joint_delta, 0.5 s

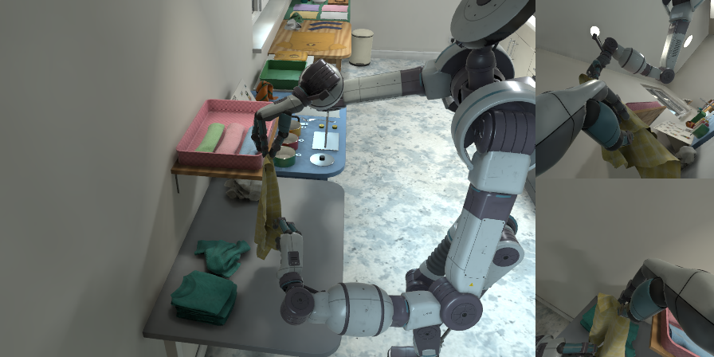R joints 84 17 -59 116 37 -91 75, 634 177 1237, 13 34 -93, 97 15 19, 0, tips 21 44 154, 30 63 155, 5 62 155. L joints 17 16 14 93 125 -79 -97, 591 224 972, 46 -85 -27, 6 33 -94, 25, tips 21 -35 153, 30 -81 155, 6 -81 154. Torso joints 535. Base. Camera 456 1285 1892, 13 -82 -56, -99 -15 -1

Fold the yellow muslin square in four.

R501500501501500499500500t501513496i500492497m501496498 L511488477491487516488501t500500500i500499500m500499500 B500500500
